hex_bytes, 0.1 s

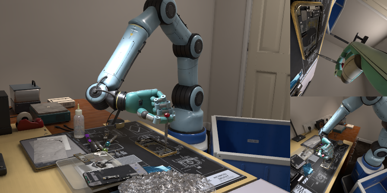R 81 245 806, 60 16 -79, 80 -4 60, 0, tips 21 45 127, 23 64 129, 8 53 75, -12 51 67, -26 49 61. Camera 361, 0 21 98, 100 -2 0

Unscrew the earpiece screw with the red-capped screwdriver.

7FF7EE80292F7EE833FFF800800800800800800800800800800800800800800800
